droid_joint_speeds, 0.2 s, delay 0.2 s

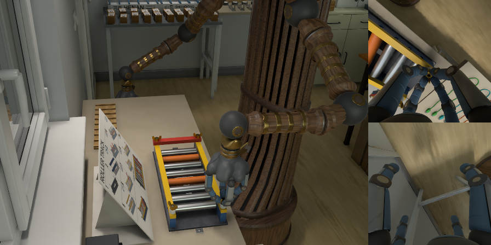R joints 101 46 -112 77 47 -65 -96, 417 -620 559, 0 0 -100, 0 100 0, 195, tips 0 -110 179, 109 0 179, 0 109 179, -109 0 179. L joints 77 63 -89 97 63 -94 -8, 617 515 880, 0 0 -100, -89 46 -1, 12, tips 0 15 178, 17 0 178, 0 -17 178, -15 0 178. Torso joints 383. Base. Camera 1289 1249 1753, -48 -71 -51, -84 55 3

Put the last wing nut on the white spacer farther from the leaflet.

[0.00, 0.00, 0.00, 0.00, 0.00, 0.00, 0.00, 0.00, 0.000, 0.000, 0.000, 0.000, 0.000, 0.000, 0.000, 0.000, 0.000, 0.000, 0.000, 0.000, 0.00, 0.00, 0.00, 0.00, 0.00, 0.00, 0.00, 0.92, -0.005, 0.053, 0.030, 0.084, 0.000, 0.046, -0.011, -0.078, 0.039, -0.062, 0.002, 0.032, 0.000, 0.000, 0.000, 0.00]
